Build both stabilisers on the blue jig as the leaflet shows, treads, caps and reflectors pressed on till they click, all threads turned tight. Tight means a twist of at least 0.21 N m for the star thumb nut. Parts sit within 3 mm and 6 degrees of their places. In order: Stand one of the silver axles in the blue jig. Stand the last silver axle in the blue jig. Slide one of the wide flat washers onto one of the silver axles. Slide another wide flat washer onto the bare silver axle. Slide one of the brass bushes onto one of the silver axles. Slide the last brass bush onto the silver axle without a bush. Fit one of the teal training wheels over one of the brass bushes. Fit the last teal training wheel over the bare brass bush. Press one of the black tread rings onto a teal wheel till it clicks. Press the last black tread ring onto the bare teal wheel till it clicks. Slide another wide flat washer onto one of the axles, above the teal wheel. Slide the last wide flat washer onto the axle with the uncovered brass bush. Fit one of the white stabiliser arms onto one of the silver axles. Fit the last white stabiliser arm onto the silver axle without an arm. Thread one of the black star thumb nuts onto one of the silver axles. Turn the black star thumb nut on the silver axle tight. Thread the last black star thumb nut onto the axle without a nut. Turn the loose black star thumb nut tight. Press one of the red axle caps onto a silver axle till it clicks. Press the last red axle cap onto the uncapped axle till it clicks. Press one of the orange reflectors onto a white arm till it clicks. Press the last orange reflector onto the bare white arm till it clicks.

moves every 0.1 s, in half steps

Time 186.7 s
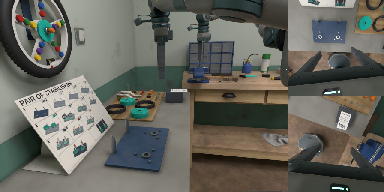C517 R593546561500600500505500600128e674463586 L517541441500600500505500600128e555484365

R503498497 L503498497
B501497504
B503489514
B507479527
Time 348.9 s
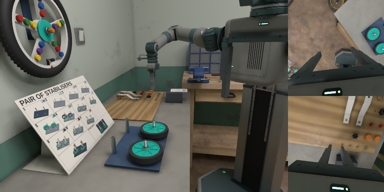C517 R515588566500600499523501597038e566497631 L561541351500600500429500570128e640490323

R546502655e636440523
R549504655e628448513
R549510649e611460506
R545520641e592474502
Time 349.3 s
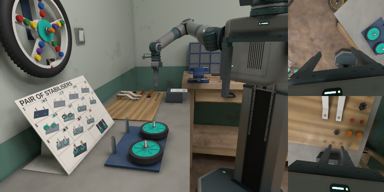C517 R522589593500600499523501597038e589488634 L562541351500600500429500570128e640490323

R537536611e561488501
R527546578e528502501
R516546542
R507534519
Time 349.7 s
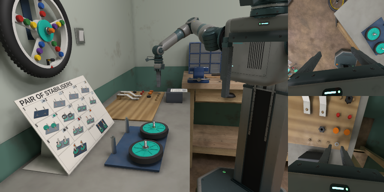C517 R527597608500600499523501597038e597487634 L562541351500600500429500570128e640490323

R503518506
hold
hold
hold
hold
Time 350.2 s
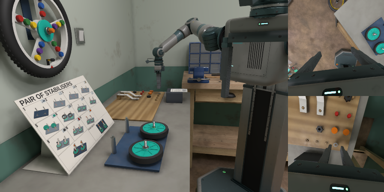C517 R527599609500600500523500597038e596488634 L561541351500600500429500570128e640490323

hold
R503498497
R504498496
hold
hold
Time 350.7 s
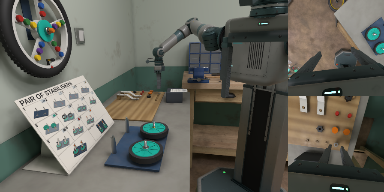C517 R528599609500600500523500597038e596488634 L561541351500600500429500570128e640490323

hold
R503512500
R503528500
R501544499
R501548499
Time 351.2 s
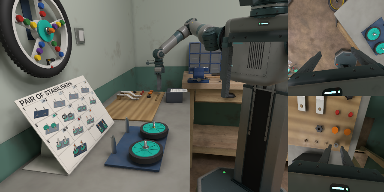C517 R528603609500600500523500597038e594489635 L561541351500600500429500570128e640490323

R503542500e479520502
R503530500
R503516500
hold
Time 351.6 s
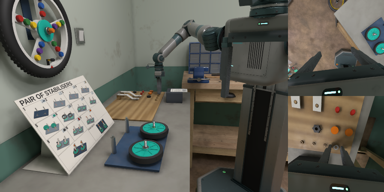C517 R528609609500600500523500597038e591491635 L561541351500600500429500570128e640490323

hold
hold
R501498499500500500480
hold
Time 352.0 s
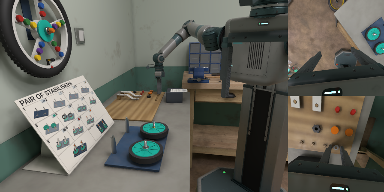C517 R528610609500600500523500597023e591492635 L561541351500600500429500570128e640490323

hold
hold
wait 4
R503476500
R501448499
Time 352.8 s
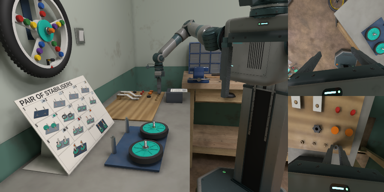C517 R528608609500600500523500597023e591491635 L561541351500600500429500570128e640490323

R498410487e531474496
R493386466e531470496
R482394427e498482496
R471418392e455498497
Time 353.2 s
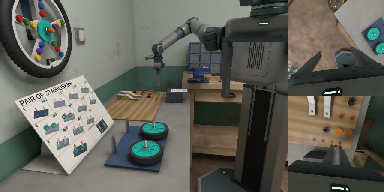C517 R526593604499600500523500597023e596487634 L562541351500600500429500570128e640490323

R462452363e409520496
R456476352e382536493
R457490348e365552486
R458494346
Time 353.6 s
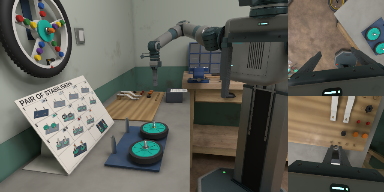C517 R519587580500600501523499597023e578491633 L561541351500600500429500570128e640489323

R462492345
R464492343
R467492343
R471492341
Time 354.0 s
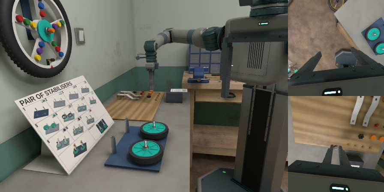C517 R512586553500600500523499597023e552503626 L561541351500600500429500570128e640489323

R479492341
R488492341
R493492340
R496492340
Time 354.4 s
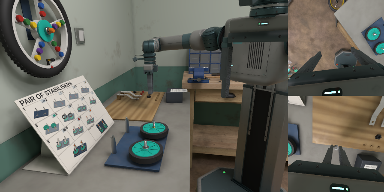C517 R508584522500600500523500597023e527517609 L561541351500600499429500570128e640489323

R499492340e378560352
R502492340e389546340
R502492340
R503492341
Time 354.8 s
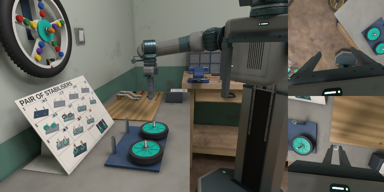C517 R508584495500600501523499597023e507526582 L561541351500600500429500570128e640490323

R503494341
R505494340
R505498340
R506504344e466492340
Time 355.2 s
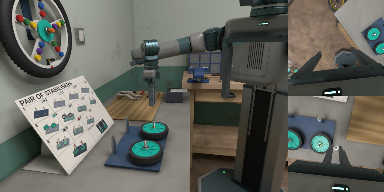C517 R508583471501600501523499597023e496531553 L562541351500600500429500570128e640490323

R503518360e479490362
R503532384e490498389
R502542423
R502542462
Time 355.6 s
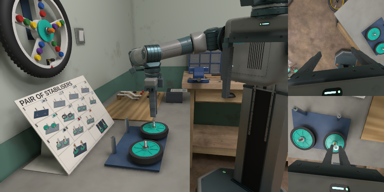C517 R509589448500600501523499597023e493531532 L562541350500600500429500570128e640489323

R501530487
R500516500
hold
hold
hold
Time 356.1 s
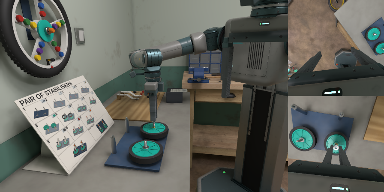C517 R509592447500600500523500597023e494533530 L562541351500600500429500570128e641489323

hold
hold
R502498504
R500498506
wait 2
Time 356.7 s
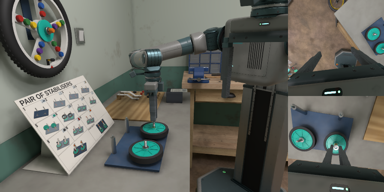C517 R508592448500600500523500597023e494533531 L562541351500600500429500570128e640489323

hold
R501500501
R501504501
R503508500
R503510500
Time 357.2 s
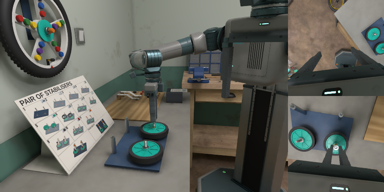C517 R509593448500600500523500597023e494533531 L562541351500600500429500570128e640489323

R501510501
R501510501
R500512503
R500512503
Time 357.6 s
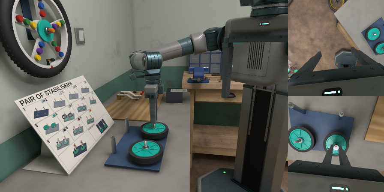C517 R509595448500600500523500597023e494535531 L562541351500600500429500570128e640489323

R501512501
R501510501
R503510503
R503510503
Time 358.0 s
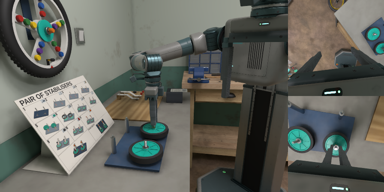C517 R509597448500600500523500597023e494536531 L562541351500600500429500570128e640489323

R501512501
R501512501
R501512501
R500512503
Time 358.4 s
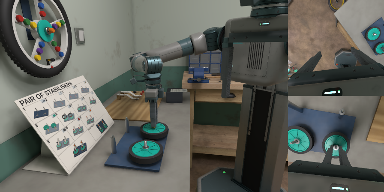C517 R509599448500600500523500597023e495537531 L562541351500600500429500570128e640489323

R500512503
R500510503
R501510501
hold
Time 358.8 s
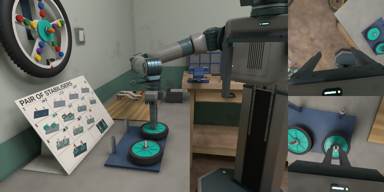C517 R509601448500600500523500597023e495538531 L562541351500600500429500570128e640489323

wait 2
R501500501
R501498501
hold
R501498501500500500510
hold
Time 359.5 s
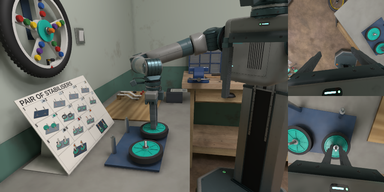C517 R509601448500600500523500597034e495538531 L562541351500600500429500570128e640490323

hold
hold
R500494503
R500472503
R499448507
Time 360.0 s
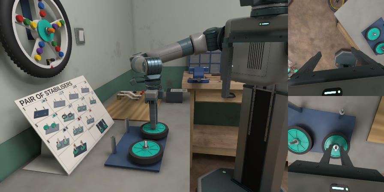C517 R509599448500600500523500597033e495538531 L562541351500600500429500570128e640489323

R495426533
R486420569
R474436609e500454608
R469464639500500500509
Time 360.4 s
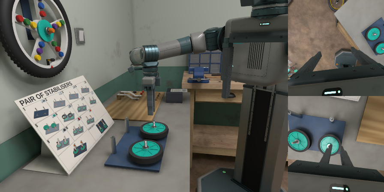C517 R506587460499600500523500597034e494531541 L562541350500600500429500570128e640490323

R465486655
R464498659
R463502660501498499500
R463502660
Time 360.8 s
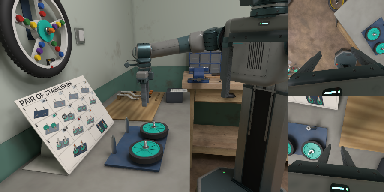C517 R499587487500600500523500597042e500527568 L562541351500600500429500570128e640490323

R464502659
R464502659
R463500660
R463500660
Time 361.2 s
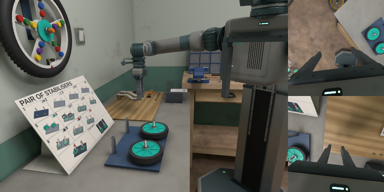C517 R492587514500600500522500598042e513522594 L562541351500600500429500570128e640490323

R464500659
R466502660
R464502659501498501500
R464502659
